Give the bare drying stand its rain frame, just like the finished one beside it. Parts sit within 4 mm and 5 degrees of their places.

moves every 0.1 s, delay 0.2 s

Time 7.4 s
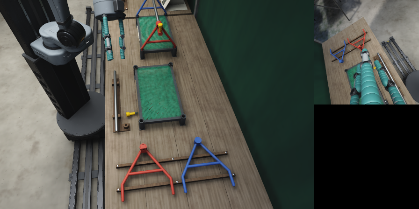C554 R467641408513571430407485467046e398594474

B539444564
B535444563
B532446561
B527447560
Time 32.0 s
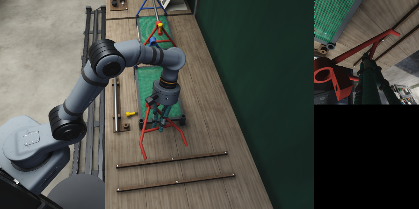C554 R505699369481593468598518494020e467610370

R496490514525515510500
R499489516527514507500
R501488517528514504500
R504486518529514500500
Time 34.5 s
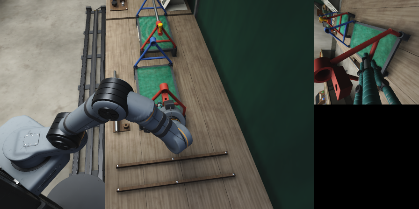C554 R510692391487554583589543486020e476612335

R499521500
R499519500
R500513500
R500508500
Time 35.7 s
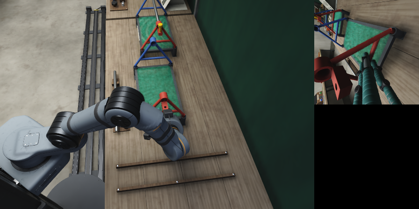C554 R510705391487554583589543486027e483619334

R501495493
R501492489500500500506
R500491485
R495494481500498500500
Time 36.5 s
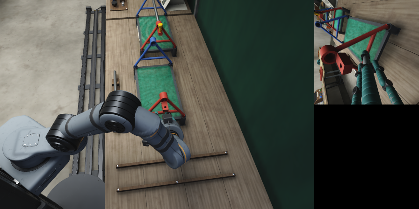C554 R507702381485555582590542488036e480617328

R451498502498477497500
R451495515497474496500
R453492526497472496500
R458492533496471496504
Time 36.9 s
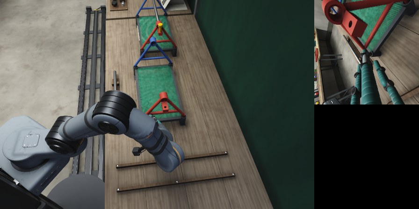C554 R489702376467558575592538511042e477613328

R464493535496472496500
R471495535497475496500
R476498533497476496500
R480501533497477496504
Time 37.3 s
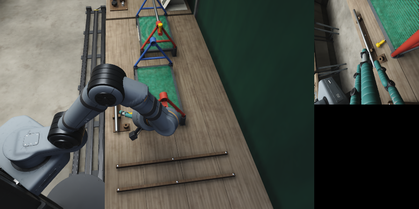C554 R470699388445565553582533546046e471608346

R484503533497478496500
R486505534497478495500
R489508534497480495500
R491509536497481495500
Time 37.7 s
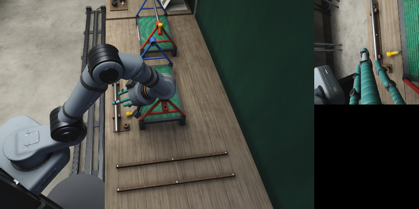C554 R461699403435571527563531571050e468609365

R495510539498482495500
R497510541498485495500
R498509543499487496500
R498507539499490497500
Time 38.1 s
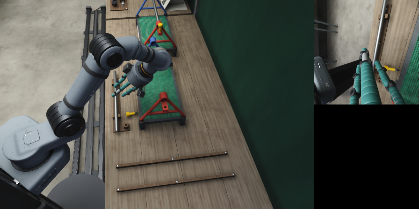C554 R457703418436576503541531586050e466615385

R499507531500493497500
R499507521500496498500
R499506512
R499505507
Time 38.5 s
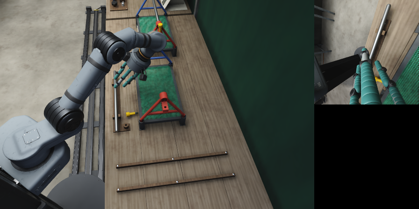C554 R456706435440580491528531591050e463626401

hold
hold
hold
hold
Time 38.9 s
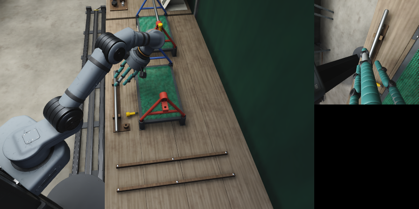C554 R455708439441580490527531591050e463629405

R499502500
R497505499500500500496
R493515498
R490525498501500500495
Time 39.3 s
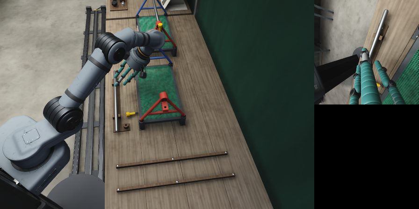C554 R455708439441580490527531591050e463629404

R488529498
R489527498500500499493
R491522499
R493516500500500499493
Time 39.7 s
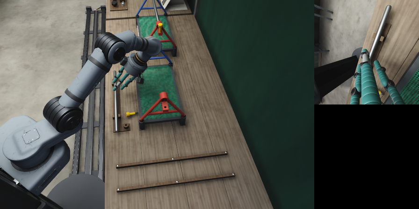C554 R451718438440580491527531591044e463630406

R495512499
R496509499
R498505500
R499501500
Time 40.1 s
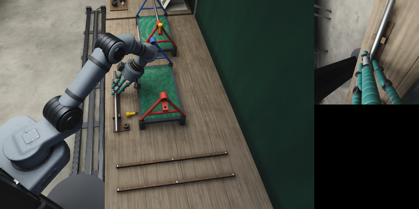C554 R448726437441580490527531591034e462631408

R499500500501500500466
hold
hold
hold
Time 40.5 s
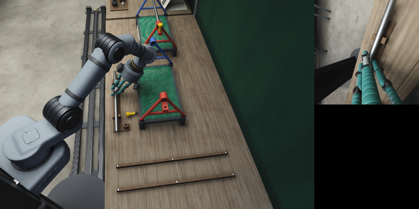C554 R447727437441580491527530591031e462631408

hold
hold
hold
hold
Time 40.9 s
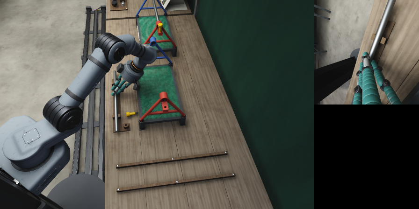C554 R448727437441581491527530592025e462631408

R499494500
R499488500
R500482497
R502479491
R504477479
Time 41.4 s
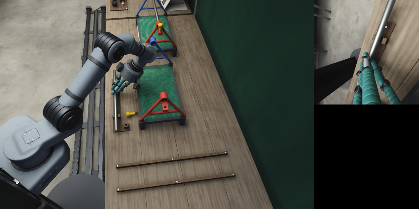C554 R447725437441581491527530592025e461630407

R506476466
R507476454499500501500
R508475445
R509475442
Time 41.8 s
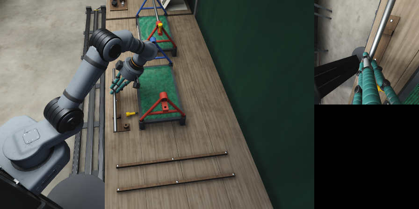C554 R449715429442581492528529592025e461621399

R509475440499500501500
R510476441499502500500
R512476442498505500500
R513478447498511499500
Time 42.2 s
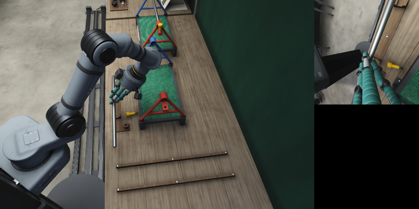C554 R453705404441581492528529592025e460609380

R514480454497518497500
R516482459497525496500
R518484463497530496500
R520486466497534496500
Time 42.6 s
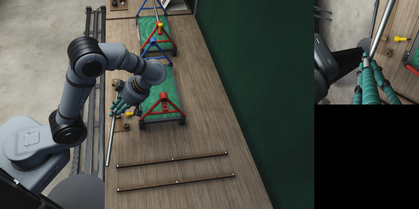C554 R459695381444583501545529585025e456601359

R522488469497537496500
R523489471497539496500
R525489473497540496500
R526490474497540497500
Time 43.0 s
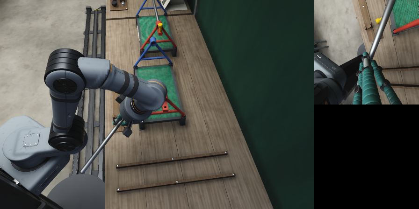C554 R468689366457587525583527550025e448596342

R527491475498541498500
R529492476499542498500
R528492476500541498500
R528492476500541498500
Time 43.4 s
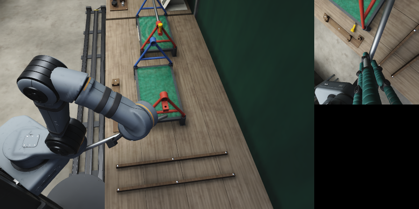C554 R479685355483589542597523490025e439594334

R530492475501541498500
R531491474501541497500
R532491473502541497500
R533491472503540497500
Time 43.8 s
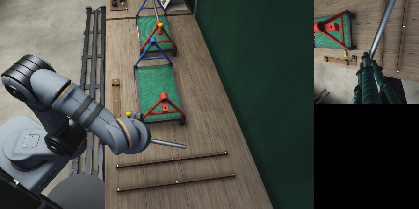C554 R492681344515589544572521433025e432594335

R534491471504540496500
R534491470504539495500
R531491472504536495500
R526492479503529496500
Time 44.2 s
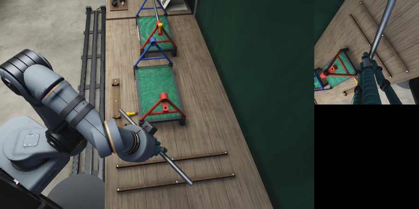C554 R507678332543585529519523405025e429594339

R520494486502521497500
R512498494501512498500
R505501500501505498500
R501501502500501499500
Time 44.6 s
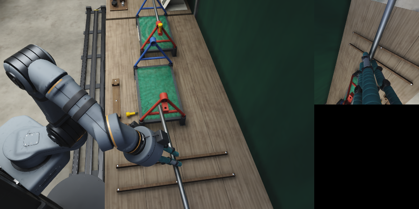C554 R519675322557582510477528407025e430594343

hold
hold
hold
R500499501501500500500
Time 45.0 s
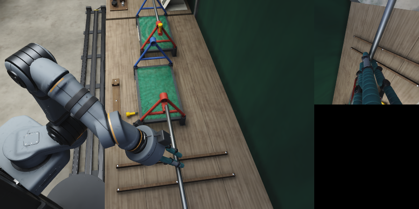C554 R520675322559581508473529408025e430594344

hold
R499501503
R498503507
R498504509501500500500
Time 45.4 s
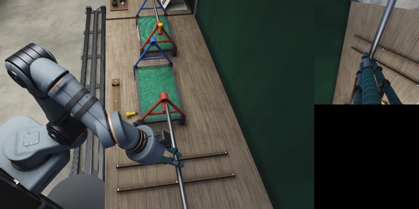C554 R520675322559581508473529408025e431594344

R498504510
R498503509501500500500
R498501509
R498500510501500500500
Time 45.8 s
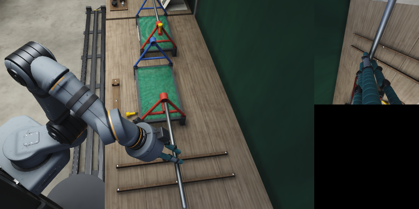C554 R520677326559581509473530409025e430594346

R498500510
R499500509
R499499510
R498499513
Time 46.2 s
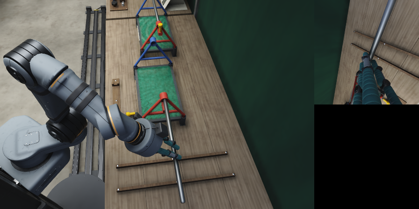C554 R519677330559580509473530409025e428594348

R497499517
R497499523
R496499529
R495500535
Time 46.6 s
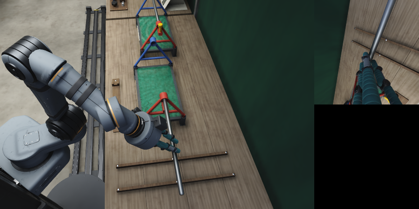C554 R518677337559580509473530409025e426594351

R495499539
R495499541
R494499541
R494499540
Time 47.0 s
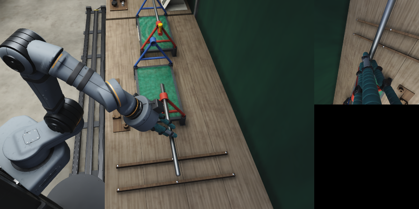C554 R516677352559580509472530409025e421594358

R495499537
R497499528501499499500
R497499518
R498499508
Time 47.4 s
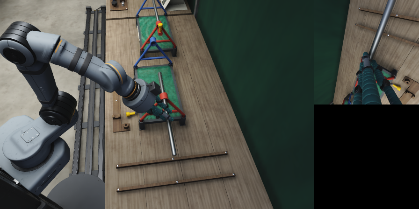C554 R513677369559580509473530409025e417594365

hold
hold
R500499500
R500499500500501500515
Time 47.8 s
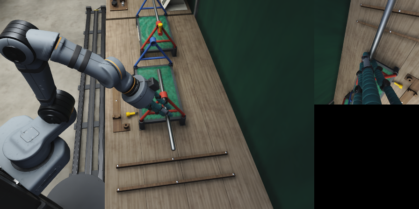C554 R513677372559580509473531409025e416594367

hold
hold
hold
R500501500
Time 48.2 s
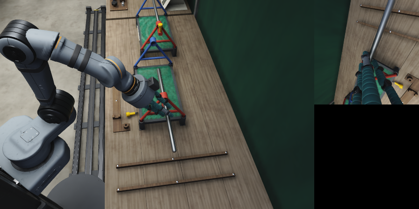C554 R513677372559580509473530409035e415594367

hold
hold
R498497500
R495492499500500500504
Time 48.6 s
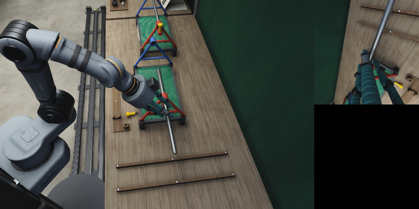C554 R513677372559580509473531409040e416594367

R492487499
R490485500500500500505
R490487507
R490491517
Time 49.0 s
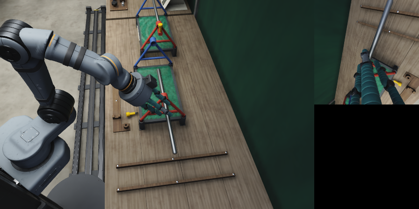C554 R510673372559580509473531409045e412594367

R490494531499501499500
R490496543500502498503
R491498553502501495500
R493499555504500493500
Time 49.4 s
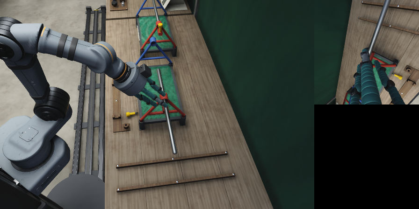C554 R506669382560579508472531409046e406594370

R494499548504499494500
R494500537503499496500
R496500524
R498500514502500499500
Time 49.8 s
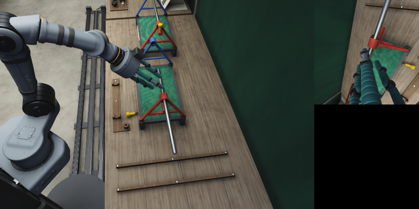C554 R502669404567574512475537410048e401594376

hold
R500500501
hold
hold
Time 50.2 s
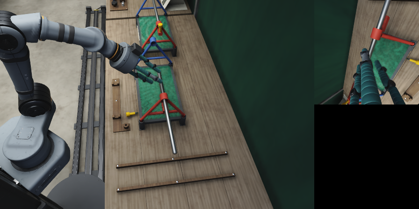C554 R501669409568573513476539411048e401594378

R501503499500499500500
R504506498500499500497
R506509498501498500500
R508511498501498500491
R510513499
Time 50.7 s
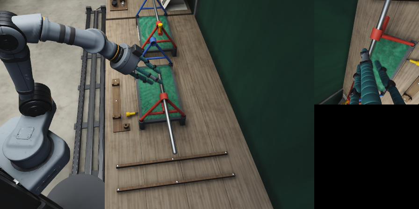C554 R502670408567573514476539411048e402594378

R510513502500499500492
R508510503
R506507502
R503504501
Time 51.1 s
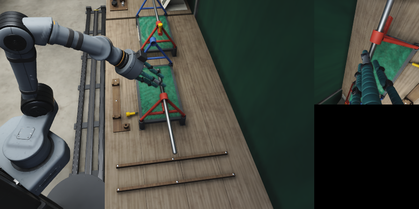C554 R506675408567573516478540411035e407595379

hold
hold
R500500499500500500466
hold
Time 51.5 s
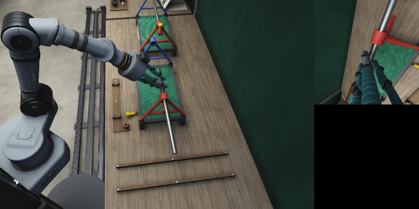C554 R508677409567572516479540411034e410596380

hold
hold
hold
hold
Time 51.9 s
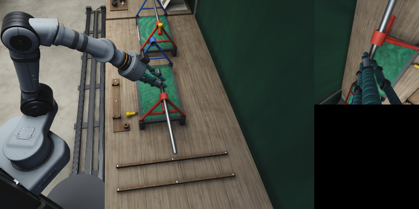C554 R508677409567572516479540411026e410596380

hold
R500500502
R499500505499501500500
R498501510498501499500
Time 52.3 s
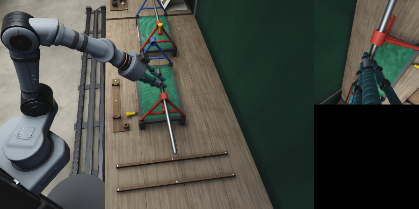C554 R508677409567572516479540411025e410596380

R498501515498501499500
R497502524497501499500
R497503533497501500500
R495502537498501500500
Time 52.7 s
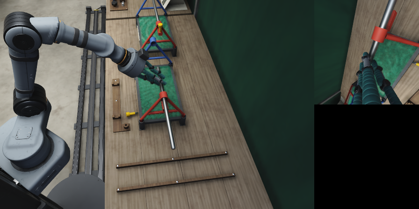C554 R507678414568572513477537410025e409598383

R495501539499500499500
R495500538
R494499539
R494500539
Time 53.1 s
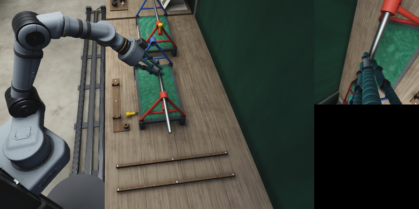C554 R505679430568572509477534409025e410602391

R494500538
R495500535
R496499531
R497499522
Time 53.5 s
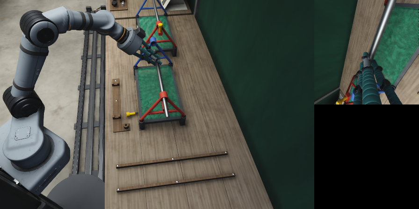C554 R502679447568572510477534409025e411607400

R498499514
R499499509
R499499508
R499500509
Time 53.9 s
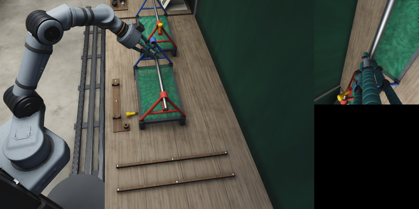C554 R501678456569572510477535409025e412610406

R499500509
R498500510
R498500510
R499501511
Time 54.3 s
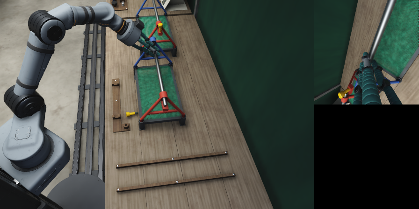C554 R501678459569572510477535409025e413611409

R499501508
hold
R500501499
R500501498
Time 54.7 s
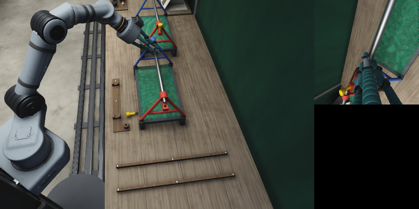C554 R500678463569572510477535409025e413613411

hold
hold
hold
R500501500500500501510
hold
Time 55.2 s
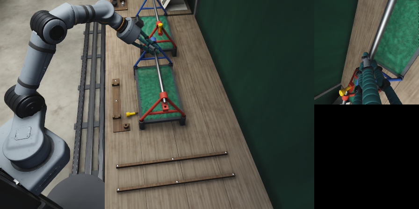C554 R500678462569572510477535409025e413613411

hold
hold
R498497500500500500503
R495493499
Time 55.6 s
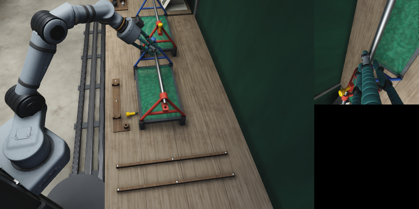C554 R500679463568572510477534409035e414613411

R490490498500500500503
R486487496
R483490489498500502500
R480498479495500505500
